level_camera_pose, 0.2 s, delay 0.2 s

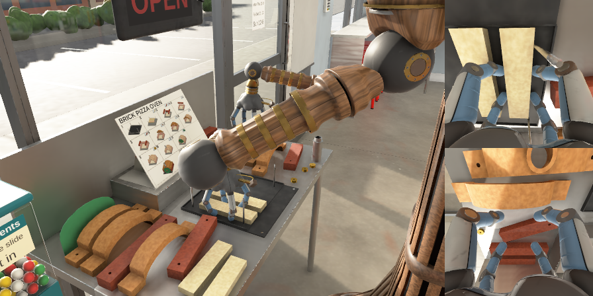R 102 655 1590, -9 99 5, -96 -7 -25, 92, tips 0 -56 179, 56 0 179, 0 56 179, -56 0 179. L -9 764 1069, 2 100 4, 24 3 -97, 77, tips 0 48 178, 50 -2 179, 2 -49 178, -48 2 178. Base. Camera 787, -2 43 90, 100 4 0
R526664648491599505404493475092t500500500i500500500m500500500r500500500 L498691517502600504524503403077t500500500i500500500m500500500r500500500 B500500500

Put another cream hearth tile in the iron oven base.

R525664648491599505404493475092 L497690517504600509525508403094t500509501i507503500m498493500r492499500
